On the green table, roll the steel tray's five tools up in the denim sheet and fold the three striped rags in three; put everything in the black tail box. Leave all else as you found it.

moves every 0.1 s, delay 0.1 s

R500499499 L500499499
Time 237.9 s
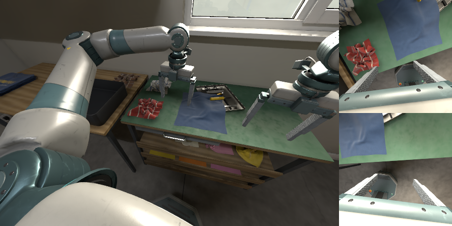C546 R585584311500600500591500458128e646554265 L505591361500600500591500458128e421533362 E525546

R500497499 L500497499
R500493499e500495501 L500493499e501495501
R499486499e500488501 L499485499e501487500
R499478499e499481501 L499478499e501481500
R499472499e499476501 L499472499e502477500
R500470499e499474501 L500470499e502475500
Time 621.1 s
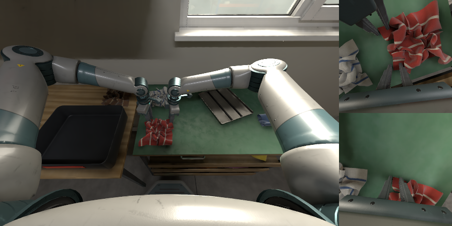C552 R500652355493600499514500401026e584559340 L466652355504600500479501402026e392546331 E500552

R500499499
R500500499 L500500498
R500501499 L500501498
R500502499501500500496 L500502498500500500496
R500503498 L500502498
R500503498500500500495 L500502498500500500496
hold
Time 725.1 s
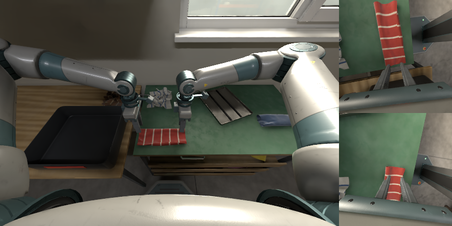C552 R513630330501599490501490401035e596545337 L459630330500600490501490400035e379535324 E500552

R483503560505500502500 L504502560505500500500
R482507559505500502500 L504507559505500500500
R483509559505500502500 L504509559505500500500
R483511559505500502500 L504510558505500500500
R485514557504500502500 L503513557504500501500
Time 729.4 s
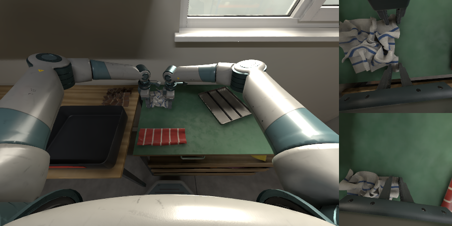C552 R498653385498600503499503400020e570562342 L461653387499600503505503400019e400553335 E500552

R501503499500499500496 L500503499500500500497
R501504499 L500503500
R501504499499500500496 L500503499499500501496
hold
R501503498499500500494 L500503499499500501494
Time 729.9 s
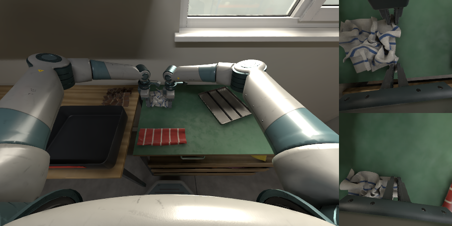C552 R498653386498600504500504400012e570562342 L461653387499600503505503400012e400553335 E500552

R501504498500500500494 L500504499500500500494
L500503498500500500495
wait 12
L500504498
hold
L500503498
hold
hold
hold
hold
hold
hold
hold
hold
hold
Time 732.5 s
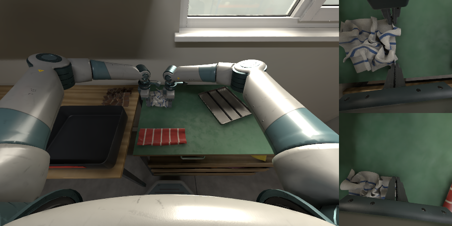C552 R498653386498600504499504400004e571562342 L461653387499600504504504400002e400553335 E500552

L500504498
hold
L500503498
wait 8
R501505497 L500504498
hold
L500503498
R501504497
hold
hold
hold
hold
hold
R501505497
hold
R501504497
hold
hold
R503500495 L500500496
R505496493498499499500 L499496493499501500500
R507492492498499499495 L498492491
R508488492499499498500 L498488491
R508486492499499499500 L498486491500502500500
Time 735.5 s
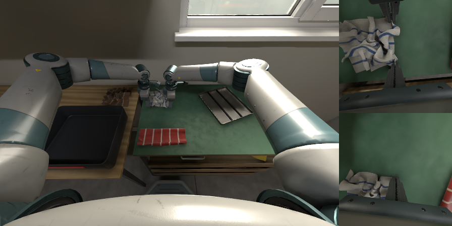C552 R500652384499600503500503400002e572561341 L460652385499600503504503400002e399553334 E500552

R507486493499499499500 L498487491
R505490495 L499491493
L500495496
hold
hold
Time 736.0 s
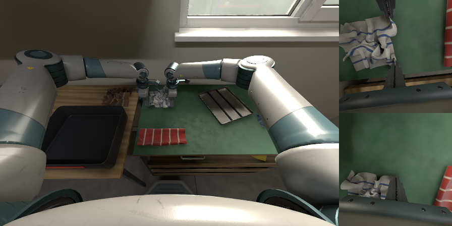C552 R502648382500600502501502400002e574558342 L460648383499600503502503400002e396550333 E500552

R506489500504500500500 L499489500504501499500
R511478501508500500500 L498478500508501499500
R517462503514500500500 L497462501513501499500e482475491
R520451504517500500500 L496451501517500500500e479467488
R521443506520500500500 L496443503520500500500
R520440506521500500500 L496440504521500500500
